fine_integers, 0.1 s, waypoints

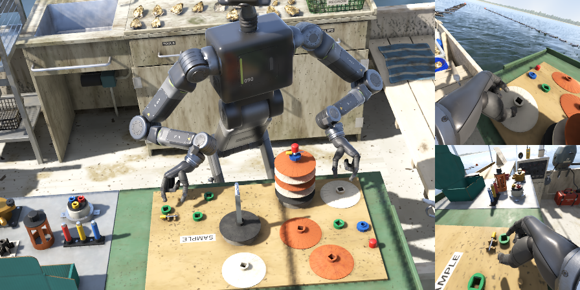R 289 -428 55, 60 -31 -73, -47 -88 -1, 29, tips 15 16 124, 15 78 126, 6 43 74, -10 40 66, -22 40 59. L 443 155 66, 53 -51 -68, -69 -72 0, 25, tips 15 -19 125, 15 -74 126, 6 -43 75, -10 -40 66, -22 -39 60. Base. Camera 1807 -693 1538, -74 22 -64, 34 94 -8
28898,-42761,5480,26963,-6760,10617,2947,1479,1622,12441,1518,7803,12562,584,4334,7393,-971,4038,6606,-2157,3954,5929,44348,15516,6564,24464,-9853,10626,2465,1529,-1908,12455,1523,-7402,12560,614,-4344,7454,-1003,-4016,6562,-2152,-3910,6008,0,0,0

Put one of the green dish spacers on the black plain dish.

27269,-43346,5307,26553,-7543,10414,2909,1464,1633,12441,1519,7728,12560,586,4349,7280,-972,4038,6610,-2156,3960,5910,44343,15554,6597,24448,-9841,10686,2464,1518,-1932,12454,1514,-7406,12561,607,-4281,7422,-1009,-4020,6538,-2125,-3911,6025,9,18,3
